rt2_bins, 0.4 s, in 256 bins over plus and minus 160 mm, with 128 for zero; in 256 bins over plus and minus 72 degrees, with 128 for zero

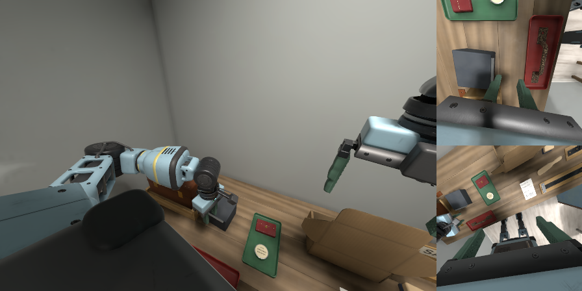R 360 -44 469, 0 0 -100, 0 -100 0, 110. L 332 282 162, 0 -1 -100, -100 0 0, 34. Base. Camera 94 56 658, 67 53 -51, 62 -78 0

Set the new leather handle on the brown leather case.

0 128 128 128 128 128 128 0 164 188 175 128 128 133 175 128 128 128
